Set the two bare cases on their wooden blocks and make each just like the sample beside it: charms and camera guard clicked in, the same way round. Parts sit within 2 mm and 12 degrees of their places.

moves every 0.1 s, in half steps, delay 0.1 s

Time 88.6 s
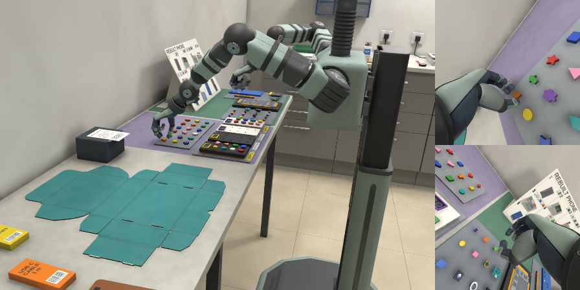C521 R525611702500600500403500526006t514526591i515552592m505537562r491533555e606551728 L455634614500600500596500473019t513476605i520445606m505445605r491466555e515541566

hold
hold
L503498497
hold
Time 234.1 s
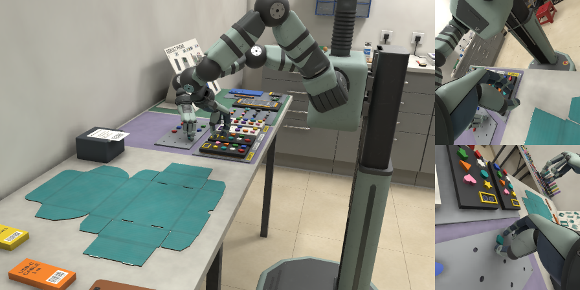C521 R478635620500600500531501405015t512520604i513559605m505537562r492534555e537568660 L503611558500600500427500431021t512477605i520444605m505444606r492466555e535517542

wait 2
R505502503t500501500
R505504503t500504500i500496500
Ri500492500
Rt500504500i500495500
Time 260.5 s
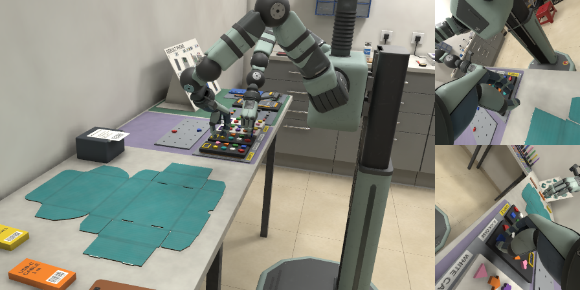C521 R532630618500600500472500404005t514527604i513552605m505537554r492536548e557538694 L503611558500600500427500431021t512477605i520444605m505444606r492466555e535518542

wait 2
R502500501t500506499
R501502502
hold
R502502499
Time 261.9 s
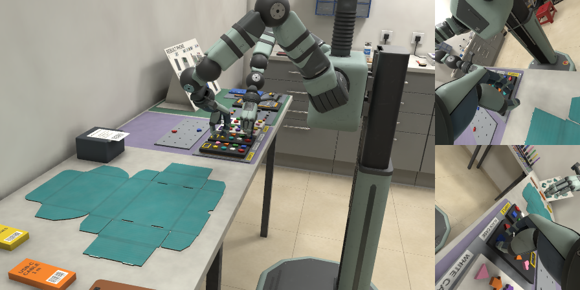C521 R532631617500600500472500404005t513527605i513552605m505537554r492536548e556539693 L503611558500600500427500431021t512477605i520444605m505444606r492466555e535518542

R502502501t501500500i500499500
Rt500499500i500501500
R502500501
Rt500499500i500501500
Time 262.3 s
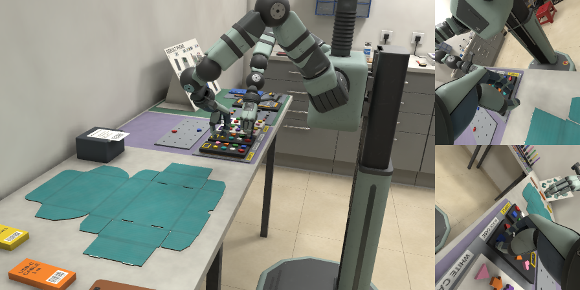C521 R532631618500600500472500404007t513526605i513553605m505537554r492536548e556539693 L503611558500600500427500431021t512477605i520444605m505444606r492466555e535518542

Rt500498500i500501500
Rt500494500i500505500
R502496501t500493500i500506500m500499503r500499503
R502490499t499494500m500498504r500498505
R502484499t499498500i499501500m500500505r500498506
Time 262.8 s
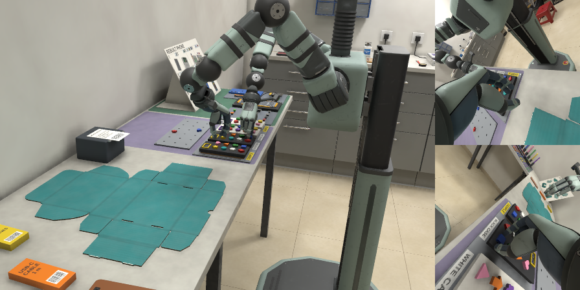C521 R532631618500600500472500404015t513520605i513558605m505537555r492535550e556539693 L503611558500600500427500431021t512477605i520444605m505444606r492466555e535518542

R502480501t500501500m500500505
R502480501i500499500m500501504r500500503
R502488501t500501500m500500502
Rm500500502
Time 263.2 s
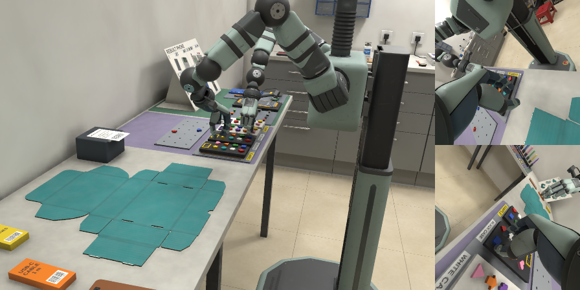C521 R532627618500600500472500404015t513520605i513559605m505536561r492534555e558536694 L503611558500600500427500431021t512477605i520444605m505444606r492466555e535518542

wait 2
Rt500499500i500501500
Rt499493501i499509501
Rt499482501i499520501
Rt500474500i500526499
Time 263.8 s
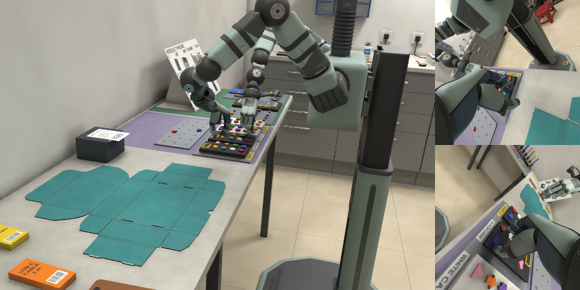C521 R532627618500600500472500404026t512513606i512568607m505536562r492534555e558536694 L503611558500600500427500431021t512477605i520444605m505444606r492466555e535518542

Rt501476498i501521497
hold
Rt500493498
hold
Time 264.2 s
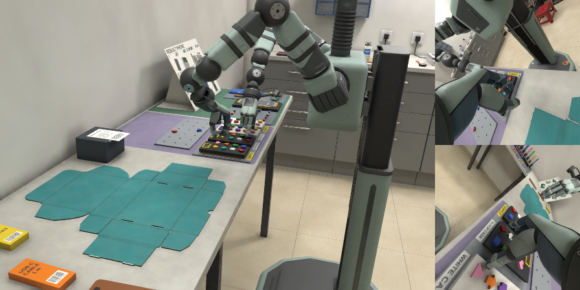C521 R532627618500600500472500404058t513491604i513587605m505536562r492534555e558536694 L503611558500600500427500431021t512477605i520444605m505444606r492466555e535518542

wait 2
Lt500501500i500498501m500501499
Lt500508501i499490502m500507495
Lt500519502i497479502m499516481
Lt500528500i495473499m500517468
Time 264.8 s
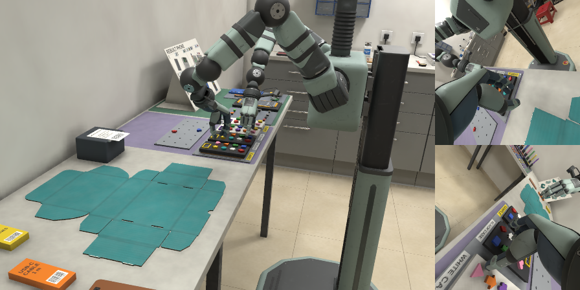C521 R532627618500600500472500404060t513489603i513587605m505536562r492534555e558536694 L503611558500600500427500431023t512479605i520441606m505446604r492466555e535518542

Lt500526497i494477496m501512468
Lm501505479
Lm500500489
Li499497499m500500494
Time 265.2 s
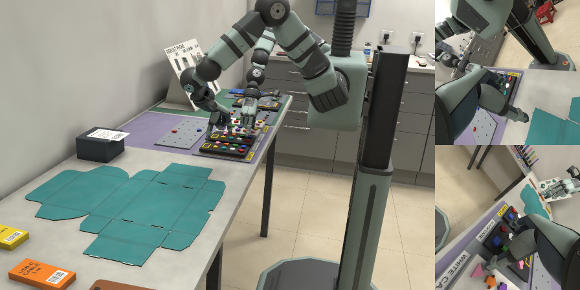C521 R532627618500600500472500404060t513489603i513587604m505536562r492534555e558536694 L503611558500600500427500431058t512509604i513414605m505464567r492466555e535518542

hold
hold
Rt500502501i500499500 L502500501t501498501i500501500
R499498504t500509501i499496501 L503502512501496502500t501492501i500504501
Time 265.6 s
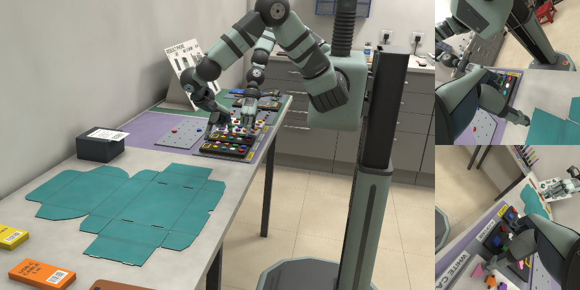C521 R532627618500600500472500404060t513489603i513587604m505536562r492534555e558536694 L503611558500600500427500431061t512511603i513411604m505464563r492466555e535518542

R494498508t500510499i499495501 L505504524500492500500t500490499
R493498510i499497499 L505506532500492500500i500505500
R493498512t500505494i500499498 L504508536500492500500t500494495i500507497
R493498512t500504495 L506510542500488500500t500496494i500507495
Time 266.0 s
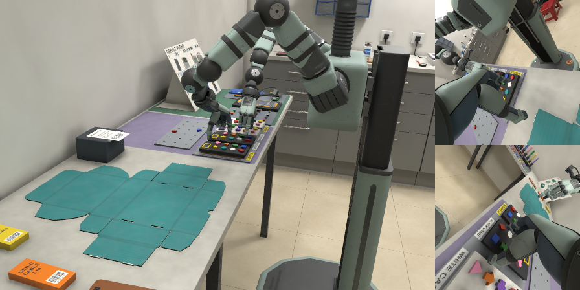C521 R531627619500600500472500404047t512499603i512580606m505536562r492534555e558536694 L503612562500600500430500428049t513501603i513416605m505464562r492466555e535518543

R493498512t500504494i500498494 L505512548500486500500t500496495i500505494
R492498515t500505493i500496494 L506512552501486502500t500495493i500504494
R488498518t500505493i500496494 L507514554501486502500t500494493i500504494
R485498519t500505495i500496494 L507514554500486500500i500504494
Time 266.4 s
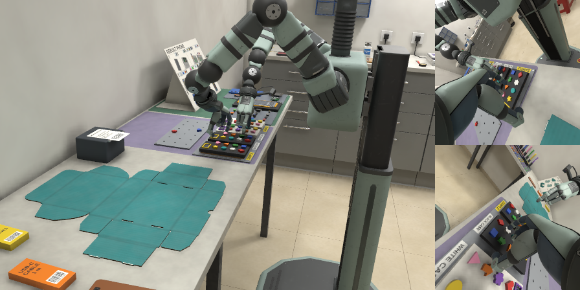C521 R529627622500600500472500404039t513505596i512577601m505536562r492534555e559536696 L504615572500600500438500422038t513495597i513425599m505464562r492466555e534518545

R483500521t500505497i500496494 L505514555500486500500t500496497i500504495
R483500521t500505499i500496494 L505514555500484500500t500495499i500504497
R485498521i500496496 L505512555500484500500t500496499i500505498
R483498521t501505499i501495498 L507512554502486499500t500496499
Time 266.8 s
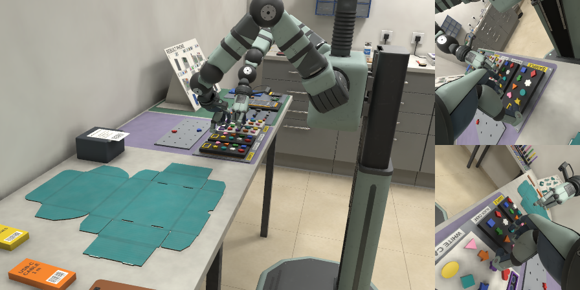C521 R525627626500600500472500404030t513511591i512571593m505536562r492534555e561537698 L505618584500600499447500415030t513489591i513431592m505464562r492466555e532519549

R485500521t501505500i501495500 L506514552502486501500t501495500i501505500
R485500519i501495500 L507514554501486502500i501505500
R485500519500498500500i500495500 L507514554500486500500i500505500
R483500521i500495500 L504514553500484500500t500499500i500505500
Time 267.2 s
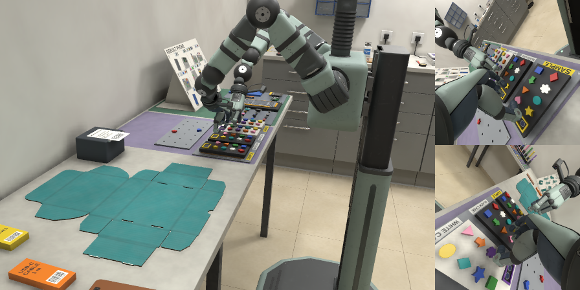C521 R521627630500600500472500404022t514516591i514565592m505536562r492534555e561538700 L506621597500600500456500410021t514484591i514436591m505464562r492466555e530520554

R483500521i500495500 L504514551500484500500i500505500
R485500519t500501500i500495500 L505512548501486502500t500498499i500505500
R487500514t500502500i500495500 L505512546501488502500t501497500i501505501
R493502510t501504500i501495500 L505514534500490500500t501496500i501505500
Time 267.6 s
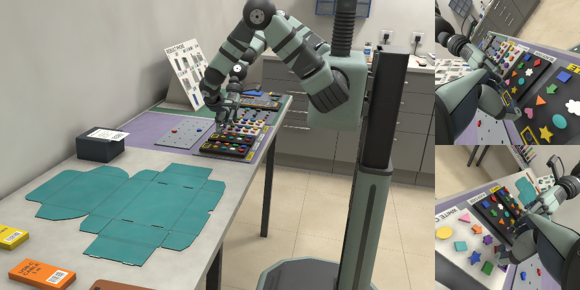C521 R517627635500600500473500404018t514518591i514559592m505536562r492534555e562539701 L506625608500600500467500406017t514482591i514442591m505464562r492466555e529522560

R496504507i501495500 L505516524500494500500t501496500i501505500
R497506505t501504500i501495500 L502518514502496499500t500496500i500505500
R497508503i500495500 L502518508t500497500i500505500
R497508503t500503499i500495500 Lt500497500i500505500
